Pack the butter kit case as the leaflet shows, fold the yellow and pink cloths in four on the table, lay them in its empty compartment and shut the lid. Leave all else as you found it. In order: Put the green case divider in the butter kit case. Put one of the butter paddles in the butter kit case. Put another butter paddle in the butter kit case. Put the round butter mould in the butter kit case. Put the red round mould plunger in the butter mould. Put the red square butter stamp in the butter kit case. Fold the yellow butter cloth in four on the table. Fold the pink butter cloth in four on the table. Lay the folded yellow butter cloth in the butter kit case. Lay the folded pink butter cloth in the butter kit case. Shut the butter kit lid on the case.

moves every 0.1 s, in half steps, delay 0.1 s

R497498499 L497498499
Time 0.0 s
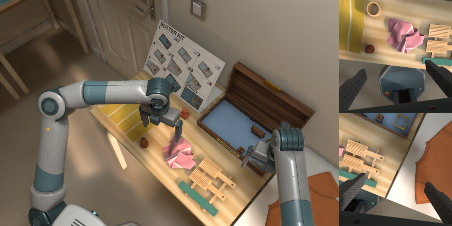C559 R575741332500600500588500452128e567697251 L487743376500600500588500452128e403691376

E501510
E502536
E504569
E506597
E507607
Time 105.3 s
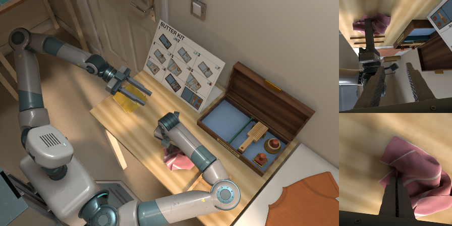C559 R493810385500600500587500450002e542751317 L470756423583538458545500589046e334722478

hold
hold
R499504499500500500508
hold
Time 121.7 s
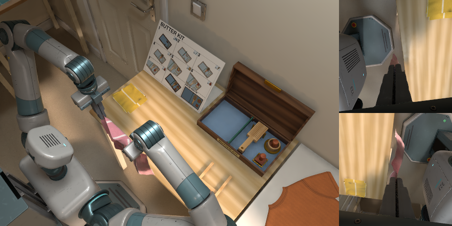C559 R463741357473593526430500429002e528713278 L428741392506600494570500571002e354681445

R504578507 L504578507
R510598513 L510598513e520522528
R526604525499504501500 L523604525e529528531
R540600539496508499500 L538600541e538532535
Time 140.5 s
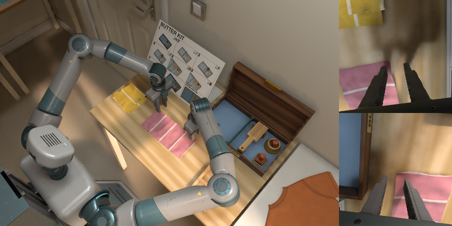C559 R523803405495600503429499429036e538736318 L484803445503600496571501571036e400717465

R408426448504564501500e486442455 L521426484496564496500
R389456447507578504500e486446455 L531456477494578497500
R388482460509584506500 L541484473491586497500
R394500477510588504500 L546500470490588499500
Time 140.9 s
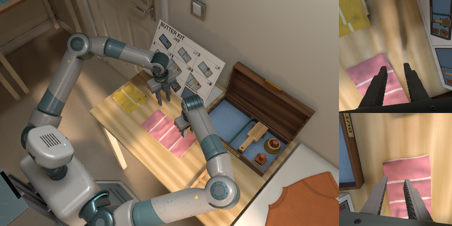C559 R510791398497600508409501458036e536726311 L488791442503600492591500541036e404719464

R401508489511588503500 L546508461489588497500
R409510501511588503500 L542508454487588499500e572548473
R417510511513588501500 L534510446487588499500
R425510516514588500500e458440548 L526508439487588502500
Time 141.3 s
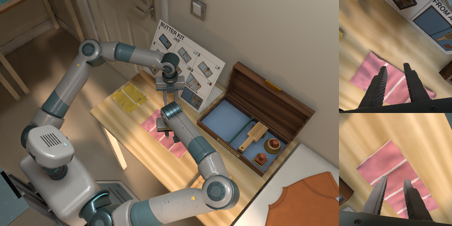C559 R494792396502599515400501508036e532718313 L496792436498599485600501491036e415727460

R437508522514586497500 L518510436487584504500
R446508523513582496500 L509508436489580506500
R459506522510570496500 L504508445489568506500
R469506517507554496500 L500506458493554504500
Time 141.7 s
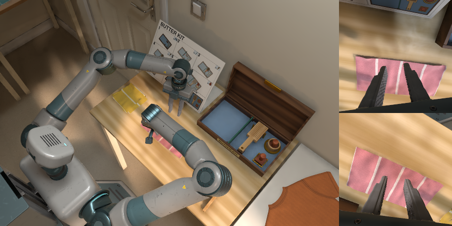C559 R484794400513597519416500554036e523708322 L500794426487597481584501446036e426733454

R480502511506536497500 L498504473494536503500
L497500486
hold
R497498500 L497498497
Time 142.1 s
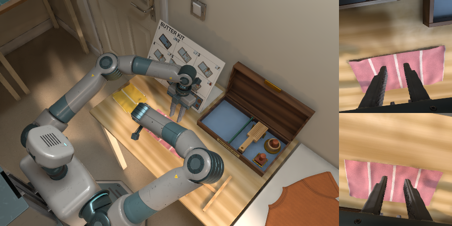C559 R481795401518597519429500570036e520705326 L500795421481596481571500430036e429735451

hold
hold
R507518504503498497516 L497518497499498501516
R517540508504496496500 L497540494496496504500
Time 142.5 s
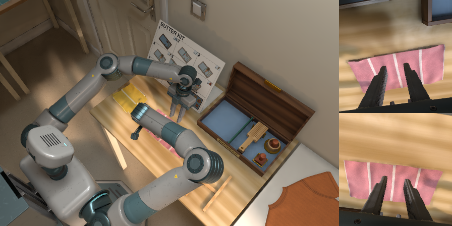C559 R481795401518597519429500570036e520705327 L500795421481596481571500430036e429735451

R527564513507494493500e517532517 L496564490494494506500
R528572514507494493500 L497574489493494507500
R521564510 L497564492
R509546506 L497546494497498503500
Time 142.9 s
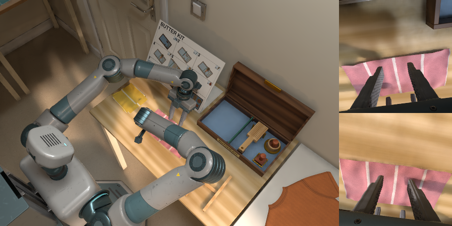C559 R485805404521595523427500568052e523710329 L500805420479595477573500432052e431743453

R501524501501498499500 L497524497e503514500
R497510500 Le503504497
hold
hold
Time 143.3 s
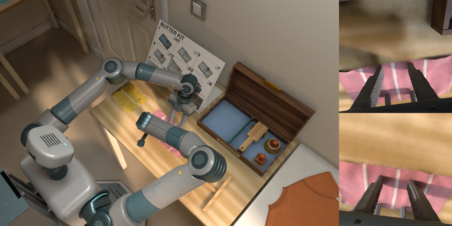C559 R486809404522595524426500567052e524712331 L500809419478595476574500432052e431744453

R499504499500500500500
hold
hold
R499504499500500500497 L497504500500500500497
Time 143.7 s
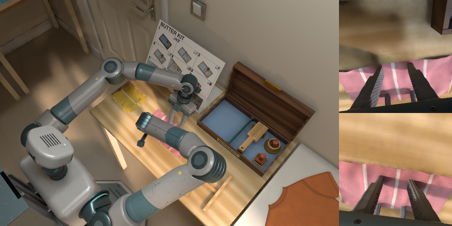C559 R486809404522595524426500567052e524712330 L500809419478595476574500432052e431744453

hold
R499504499500500500497 L497504500500500500497
hold
R499504499499500501497 L497504500500500500497
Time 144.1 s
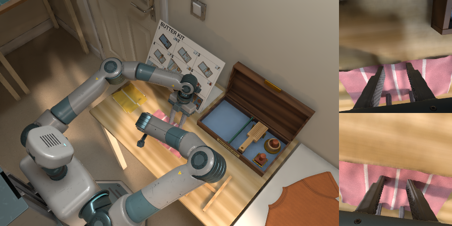C559 R486809404522594524426500567047e524712330 L500809419478595476574500432047e431744453

hold
R499504499499500501497 L497504500500500500497
hold
R497504500500500500497 L497504500500500500497
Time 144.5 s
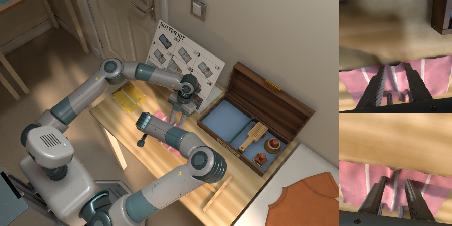C559 R486809404522595524426500567042e524712330 L500809419478595476574500432041e431744453

hold
R499504499500500500497 L497504500500500500497
hold
R500504500500500500497 L497504500500500500497
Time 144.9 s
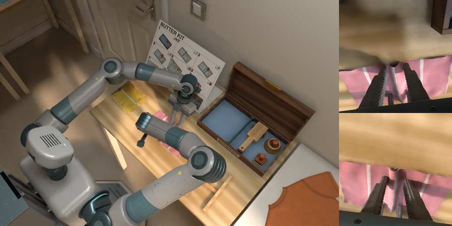C559 R486809404522595524426500567036e524712330 L500809419478595476574500432036e431744453

hold
R500504500500500500497 L497504500500500500497
hold
R499504499499502501497 L497504500500500500497
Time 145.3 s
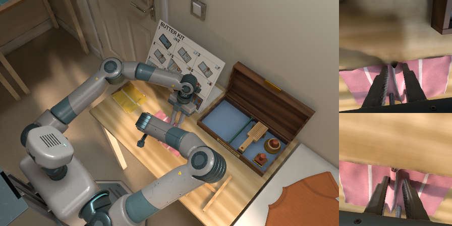C559 R486809404522594524426500567031e524712330 L500809419479595476574500432030e431744453

hold
R497504500500500500497 L499504501500500500497
R497504500500500500500
R497504500500500500497 L497504500500500500497
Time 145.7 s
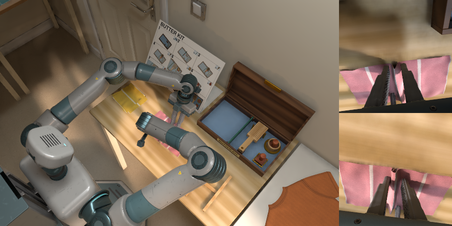C559 R486809404522595524426500567025e524712330 L500809419479595476574500432025e431744453

hold
R499504499500500500497 L497504500500500500497
hold
R499504499500500500497 L497504500500500500497
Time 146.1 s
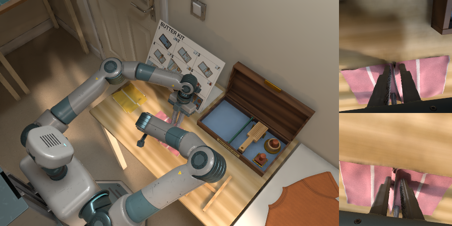C559 R486809404522594524426500567020e524712330 L500809419479595476574500433019e431744453

hold
R497504500499500501497 L497504500500500500497
hold
R499504501499500501497 L499504501500500500497
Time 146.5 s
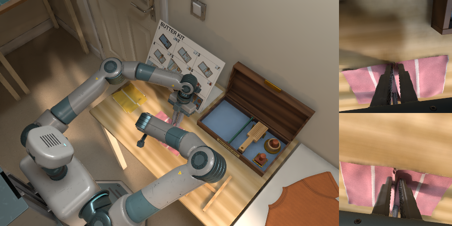C559 R486809404522595524426500567016e524712330 L500809419479595476574500433013e431744453

hold
R499504499500500500497 L497506500500500500497
hold
R499504499500500500497 L497504500500500500497
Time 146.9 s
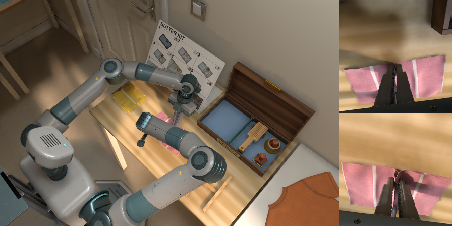C559 R486809404522595524426500567011e524712330 L500809419479595476574500433006e431744453

hold
R499504499500500500497
hold
hold
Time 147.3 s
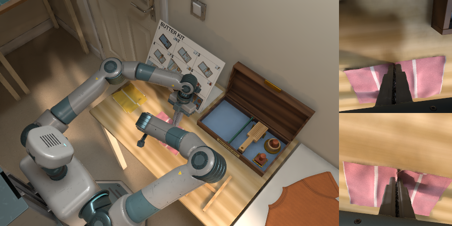C559 R486809404522594524426500567003e524712330 L500809419479595476574500433003e431744453

L497504500500500500508
hold
R497504500499500501508
hold
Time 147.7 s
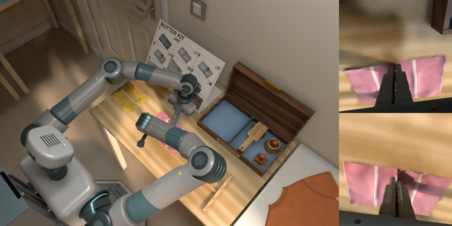C559 R486809404522594525426500567003e524712330 L500809419479595476574500433004e431744453

hold
hold
hold
hold
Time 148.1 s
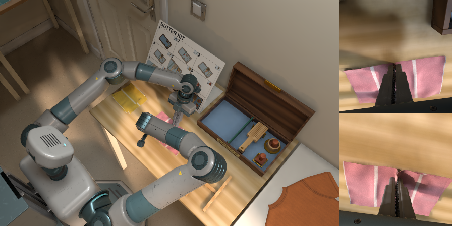C559 R486809404522595524426500567003e524713330 L500809419479595476574500433004e431744453

R499504499500500500490 L497506500500500500490
R499500499 L497502500
R499484499 L497484500
R497460500e490478487 L499460499
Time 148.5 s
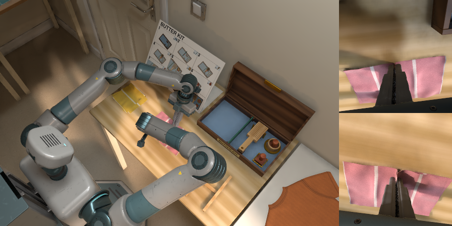C559 R486809404522594524426500567002e524712330 L500809419479595476574500433003e431744453

R497426500 L499426499
R494400497499498499500 L496398499
R493386493499492499500 L489384497500492500500
R493382487499482499500 L482382499500480500500
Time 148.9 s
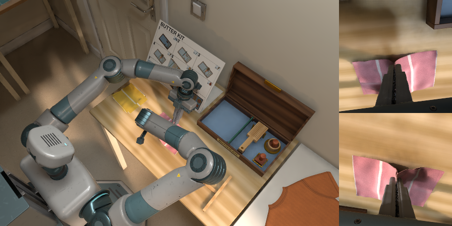C559 R486797404522595524426500567002e521706324 L500797419479595476574500433003e430737451

R490388479499462501500e502480429 L466388495500462500500e455432514
R484398470499444501500 L450398493500444500500e431428533
R480422463499430501500 L435422486500430500500
R479446462500422500500 L426446484500422500500
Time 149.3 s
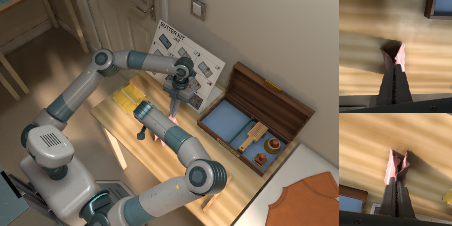C559 R484779400516595528413500549002e522703312 L494779418485595473587500451003e419724455

R479470465500418500500 L422468479499418501500
R480484466500416500500 L422482477497416500500e384452552
R480490469499416501500 L421488472497416500500e383448539
R480492472500416500500 L421490469497416500500e383442528
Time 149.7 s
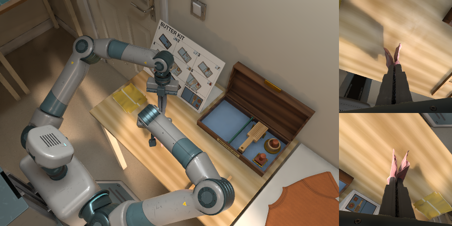C559 R481774395501595532400500504002e529712303 L482774415499595469600500496003e400715464

R479492476500416500500 L419490465497416500500e388440514
R479492479499418499500 L422492462499416501500e394436499
R479492485499422499500 L428494462499422501500e405434485
R480492486499430499500 L435494464500430500500
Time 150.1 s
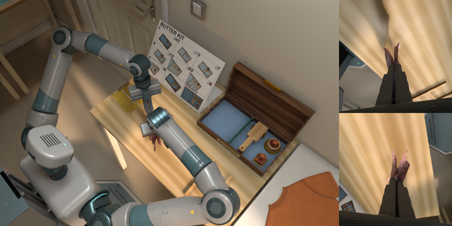C559 R478773391486595529410500457002e534720301 L469772409514595472590500543003e381704464

R484494490500444500500 L447494471500444500500
R487496493500458500500 L460494478500458500500
R493498496500476500500 L476496487499476501500
L489498494
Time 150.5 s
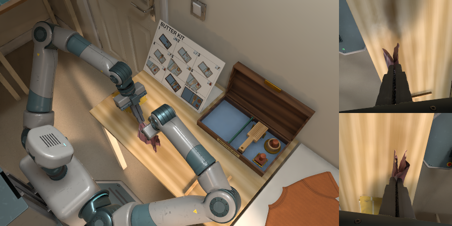C559 R476772389478595524428500431002e536724304 L461772404522595477572499569003e372696460

R499498499
hold
hold
hold
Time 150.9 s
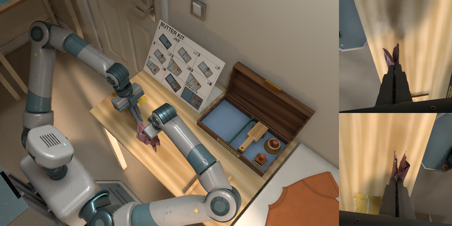C559 R475772389477595523430500429002e536724304 L461772403522595477570500571003e372696460

hold
hold
hold
hold
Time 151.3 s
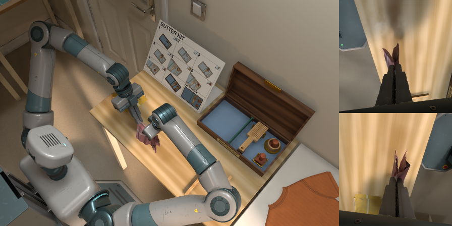C559 R475772389477595523430500429002e536724304 L461772403522595477570500571003e372696460

hold
hold
hold
hold
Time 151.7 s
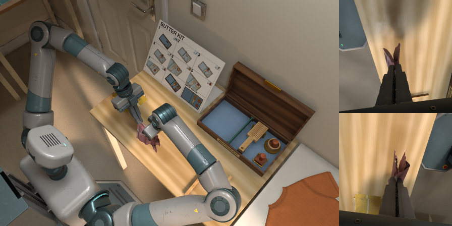C559 R475772389477595523430500429002e536724304 L461772403522595477570500571003e372696460

hold
hold
R506520506499500499500 L504520507
R513540513e509520508 L511540514
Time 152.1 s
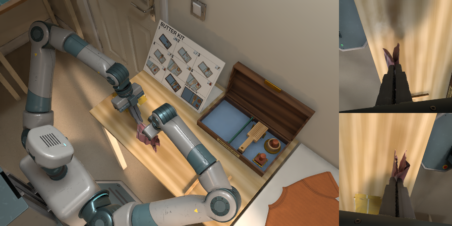C559 R475772389477595523430500429002e536724304 L461772403522595477570500571003e372696460

R527562527e513532515 L526562528
R540566539e514538520 L538568541
R550566549e516542524 L548566551
R556562555e514542528 L554560556
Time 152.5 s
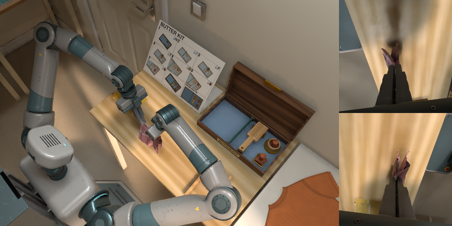C559 R480781394477595522430500429002e538730307 L465781408522595477570501571003e377702463

R556562555e513542530 L554560556501500499500
R554564553e512544531 L554564556
R553568552e510542530 L551568553
R553568552 L551570553
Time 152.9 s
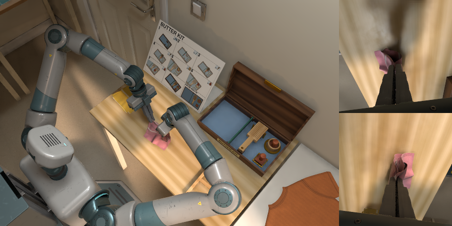C559 R489792403477595522430499428002e540737312 L474792417522595477570501571003e384709467

R554566553 L553566555
R556560555 L554560556e545550514
R551550551 L550550552
R544538541 L541538544
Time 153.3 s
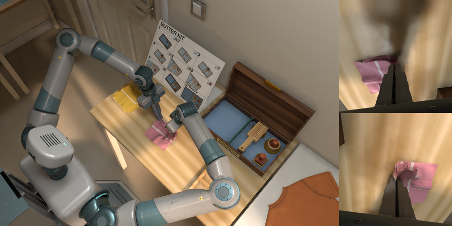C559 R498803412477595522430499429002e541743318 L483802426522595477570501571003e391717469

R527522527 L524522527
R513510513 L510510513
hold
hold
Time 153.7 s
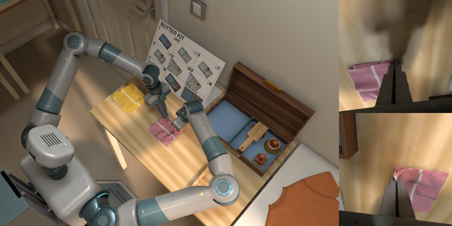C559 R503807417477595522430500429002e541746320 L488807431523595477570500571003e394720470

R500498497500500500500
hold
hold
R499498499500500500540 L497498500500500500537
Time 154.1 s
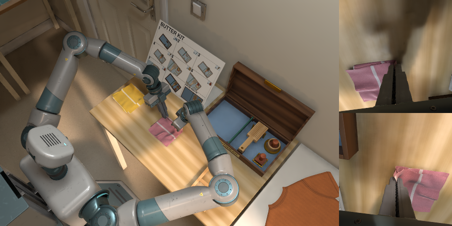C559 R503807416477595523430500429002e541746319 L488807431523595477570500571003e394720470

R499498499500500500540
R499498499500500500531
hold
L499486499
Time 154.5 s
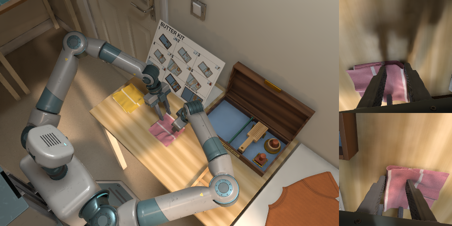C559 R503807416477595523430500429045e541746319 L488807431523595477570500571040e393720470

L499462499
R497486500 L486432503501500501500
R497464500 L463406512
R487440510499500499500 L427400523504500504500e428452499
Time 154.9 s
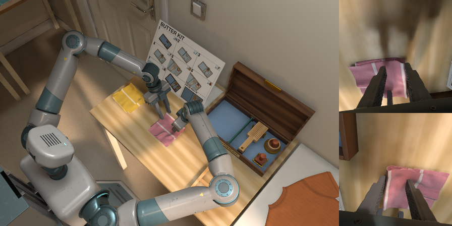C559 R503806416477595522430500429045e541745319 L487800431522595478570500571040e390717469

R470420527496502496500 L390410535506500506500e397454508
R442424553493504493500 L363426545507500507500e378462512
R416448580489506489500 L349438551509500508500e367474515
R396476597487506487500 L345440552509500508500e364482512
